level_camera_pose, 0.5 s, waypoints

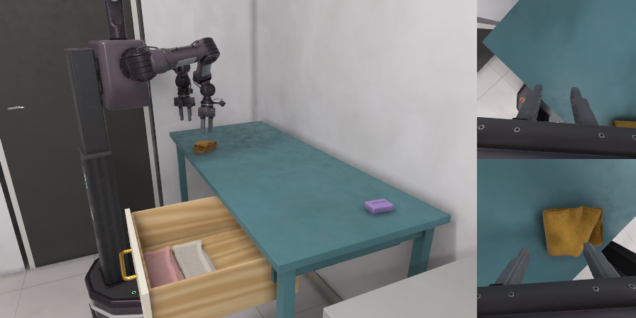R -178 478 1736, -7 98 -20, -33 -21 -92, 76. L -311 456 1925, 0 100 0, 92 0 -39, 40. Base. Camera 1383, -1 35 94, 100 3 0
R456620684493598480467479408076 L422614731500600500592500461040 B500500500

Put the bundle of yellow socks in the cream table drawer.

R456635683494598481467480408036
